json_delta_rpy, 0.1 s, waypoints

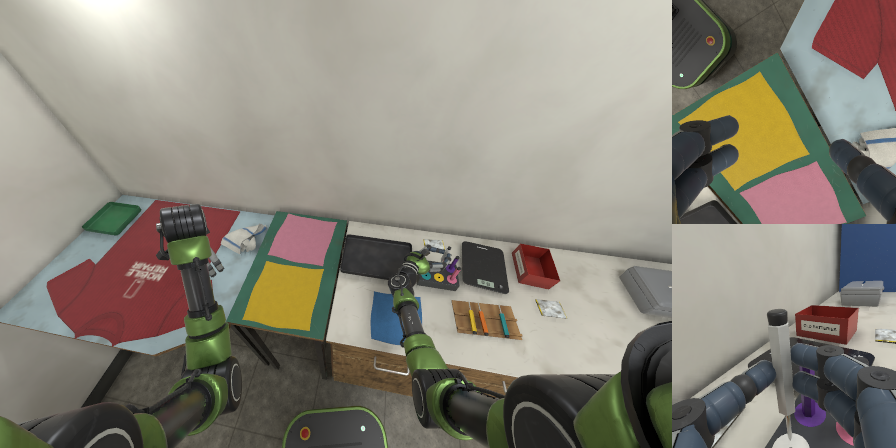R 609 -440 985, 27 -96 -7, -96 -27 1, 10, tips 0 -14 145, 12 13 146, -12 13 146. L 528 332 1150, -1 0 -100, 75 66 0, 66, tips 0 42 145, 12 -41 146, -12 -41 146. Base. Camera 112 -5 1771, 65 -4 -76, -7 -100 0

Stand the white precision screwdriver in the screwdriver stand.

{"right": {"position": {"x": 0.1, "y": 1.1, "z": -7.8}, "rotation": {"roll": 0.1, "pitch": -0.3, "yaw": -0.2}, "grip": 0.00, "thumb": {"thumb_x": 0.0, "thumb_y": 7.9, "thumb_z": -3.2}, "index": {"index_x": 0.0, "index_y": -6.6, "index_z": -2.6}, "middle": {"middle_x": 0.0, "middle_y": -6.7, "middle_z": -2.6}}, "left": {"position": {"x": 0.0, "y": 0.5, "z": -0.2}, "thumb": {"thumb_x": 0.0, "thumb_y": 0.3, "thumb_z": 0.0}, "index": {"index_x": 0.0, "index_y": -0.4, "index_z": 0.0}, "middle": {"middle_x": 0.0, "middle_y": -0.4, "middle_z": 0.0}}, "base": {"forward": 0.1, "left": 0.1, "turn_left": 0.0}}
